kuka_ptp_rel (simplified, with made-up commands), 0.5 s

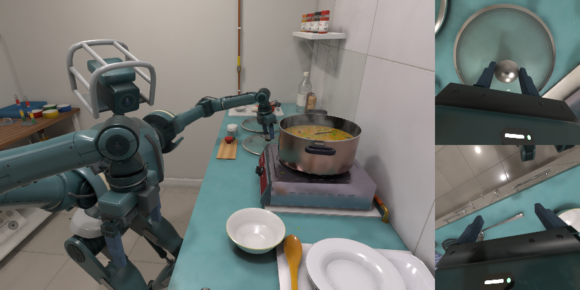R joints -1 120 28 111 -52 101 -147, 325 -347 1046, 0 0 -100, 0 100 0, 110. L joints 101 80 -86 82 82 -96 -139, 449 562 912, 16 13 -98, 63 -78 0, 50. Torso joints 249. Base. Camera 603 -660 1411, -30 86 -41, 95 32 -3

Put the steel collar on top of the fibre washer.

R: PTP_REL {A1 -0.06, A2 0.07, A3 0.03, A4 -0.02, A5 0.03, A6 -0.04, A7 0.01}
L: PTP_REL {A1 -1.55, A2 0.47, A3 -0.50, A4 0.37, A5 0.05, A6 2.03, A7 0.17}
L: GRIP(39.9)
